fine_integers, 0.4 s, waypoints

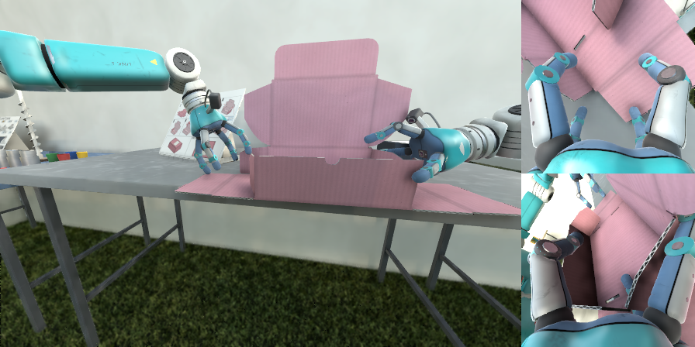R 523 -138 54, -2 96 -29, 2 -29 -96, 71, tips 0 -48 123, 99 0 106, 0 36 122, -96 0 108. L 558 169 46, -1 -44 -90, -100 1 1, 99, tips 0 56 124, 57 0 123, 0 -56 123, -57 0 123. Base. Head 10 14. Camera 171 17 118, 95 17 -25, 18 -98 0
52324,-13824,5352,-18617,-264,32,7111,0,-4816,12326,9880,0,10599,0,3635,12165,-9583,0,10804,55770,16857,4639,19592,-19693,4500,9918,0,5637,12363,5674,0,12303,0,-5620,12344,-5652,0,12342,0,0,0,1786,2506

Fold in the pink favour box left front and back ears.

52404,-13827,4673,-18584,-190,45,8754,0,-4800,12327,9974,0,10394,0,5317,12123,-9656,0,10716,56293,13219,4586,19620,-19713,4480,9947,0,5651,12358,5669,0,12354,0,-5656,12340,-5686,0,12338,-5,0,3,1783,2506
